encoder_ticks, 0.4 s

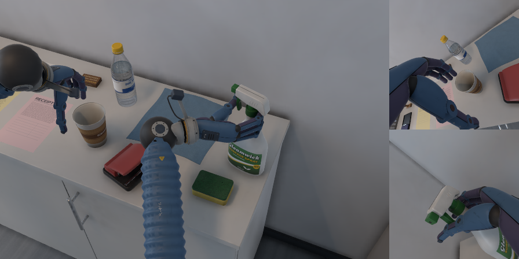R joints 25 5 -26 92 -66 -81 164, 848 -207 213, 97 -23 1, -23 -96 -14, 47, tips 12 11 146, 23 78 141, 6 70 141, -11 83 137. L joints 47 39 -51 122 27 -103 70, 652 167 214, 0 0 -100, -97 -26 0, 99, tips 15 16 141, 23 -98 142, 6 -99 142, -10 -99 138. Torso joints 422. Camera 138 -399 917, 61 28 -74, 41 -91 -2
2329,2101,1747,3098,1296,1121,3915,47,12,11,146,23,78,141,6,70,141,-11,83,137,2588,2490,1467,3431,2357,879,2839,99,15,16,141,23,-98,142,6,-99,142,-10,-99,138,422

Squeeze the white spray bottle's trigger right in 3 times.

2329,2101,1748,3099,1297,1121,3913,72,15,-2,142,23,91,142,6,86,141,-11,97,137,2588,2489,1466,3431,2357,878,2839,99,15,16,141,23,-99,142,6,-99,142,-10,-99,138,422
